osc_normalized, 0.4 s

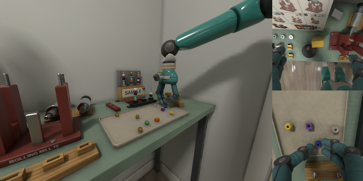R 430 -404 813, 0 0 -100, 100 1 0, 14, tips 0 -16 146, 12 15 147, -12 15 147. L 509 225 1079, 0 0 -100, 0 -100 0, 126, tips 0 75 145, 12 -74 147, -12 -74 147. Base. Head -34 10. Camera 170 -52 944, 81 -55 -18, -56 -83 0

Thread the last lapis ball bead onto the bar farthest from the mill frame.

[-0.002, -0.002, -0.075, 0.007, 0.000, -0.005, 0.78, 0.000, 0.000, 0.000, 0.000, 0.000, 0.000, 0.000, 0.000, 0.000, 0.000, 0.000, 0.000, 0.000, 0.000, 0.000, -1.00, 0.000, 0.000, 0.000, 0.000, 0.000, 0.000, 0.000, 0.000, 0.000, 0.000, 0.000, 0.000, 0.000, 0.000]
